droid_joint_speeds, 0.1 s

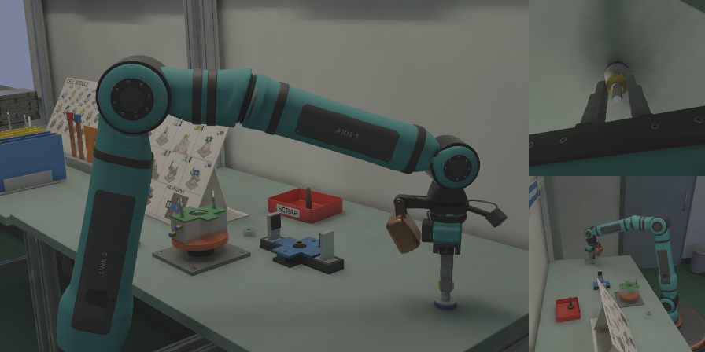R joints 38 9 101 0 70 -162, 588 -412 52, 0 0 -100, -83 -56 0, 27. Camera -416 -1111 584, 62 74 -26, 76 -65 -4

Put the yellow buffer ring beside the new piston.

[0.00, 0.01, 0.03, 0.00, -0.04, 0.00, 1.00]
